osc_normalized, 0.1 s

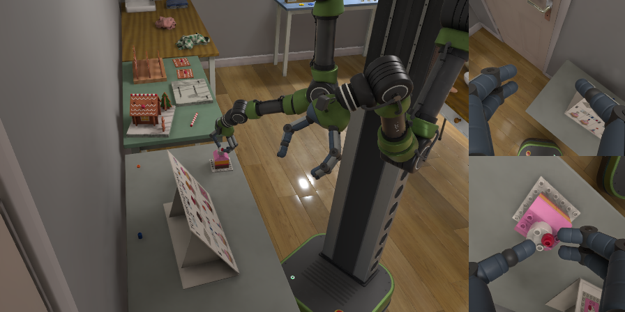R 223 -544 837, 5 -7 -100, -20 98 -8, 24, tips 0 -21 129, 12 20 131, -12 20 131. L 619 148 1354, 71 0 -71, 6 -100 6, 71, tips 0 44 145, 12 -44 146, -12 -44 146. Base. Camera 1168 528 1843, -56 -59 -59, -73 69 0

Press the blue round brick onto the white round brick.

[0.037, 0.006, 0.088, 0.003, -0.013, -0.042, 0.62, 0.000, 0.000, 0.000, 0.000, 0.000, 0.000, 0.000, 0.000, 0.000, 0.000, 0.000, 0.000, 0.000, 0.000, 0.000, -0.12, 0.000, 0.000, 0.000, 0.000, 0.000, 0.000, 0.000, 0.000, 0.000, 0.000, 0.000, 0.000]
